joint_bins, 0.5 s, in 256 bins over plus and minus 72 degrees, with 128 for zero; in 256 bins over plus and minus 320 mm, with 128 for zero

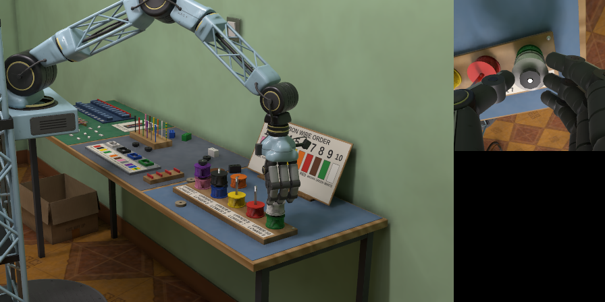R joints 37 58 -22 73 23 54 36, 591 -633 119, 0 0 -100, -17 -99 0, 39, tips 0 -32 176, 30 29 178, 0 30 178, -30 29 178. Torso joints 523. Base. Camera -384 -2140 821, 45 84 -31, 88 -47 1

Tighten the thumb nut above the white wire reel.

128 128 128 129 128 127 128 23 128 134 128 128 123 128 128 122 128 128 123 128 128 128 128 128
